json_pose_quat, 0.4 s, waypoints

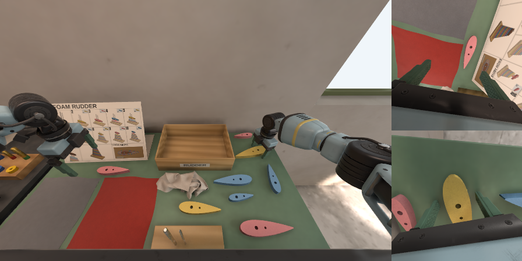R 612 -348 14, 0 0 -100, -96 -30 0, 80. L 434 402 195, 1 -1 -100, 100 0 1, 110. Base. Head 0 43. Camera 159 0 588, 73 0 -68, 0 -100 0
{"right": {"position": [0.612, -0.348, 0.014], "rotation": [0.003, -0.805, 0.594, -0.001], "gripper": 0.080}, "left": {"position": [0.434, 0.402, 0.195], "rotation": [0.005, 0.706, 0.708, 0.000], "gripper": 0.110}, "base": [0.000, 0.000, 0.000], "head": [-0.001, 0.752]}

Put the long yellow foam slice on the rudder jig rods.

{"right": {"position": [0.612, -0.349, 0.015], "rotation": [0.002, -0.805, 0.593, -0.001]}, "head": [-0.001, 0.749]}
